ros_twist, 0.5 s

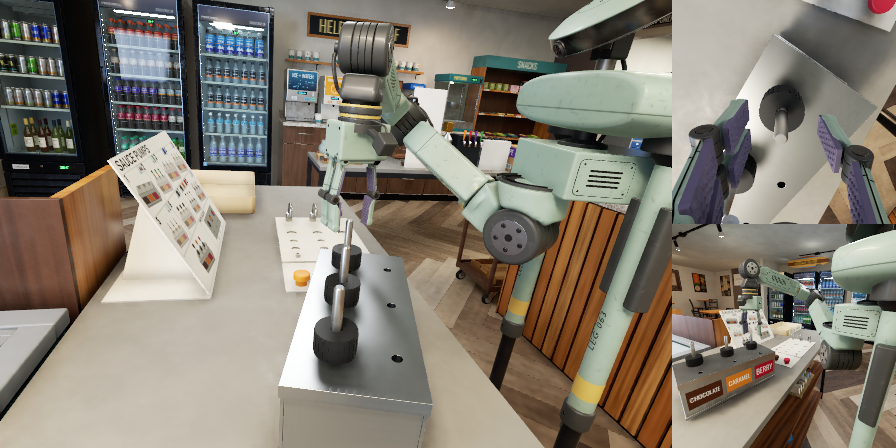R 574 119 211, 1 1 -100, -88 -48 -1, 56. Base. Camera 607 688 397, -2 -94 -34, -100 -1 8

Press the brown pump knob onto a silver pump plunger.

twist: {linear: {x: 0.004, y: -0.162, z: -0.041}, angular: {x: 0.00, y: 0.00, z: 0.18}}
gripper: {position: 0.048}
cmd_vel: {linear: {x: 0.000, y: 0.000}, angular: {z: 0.000}}
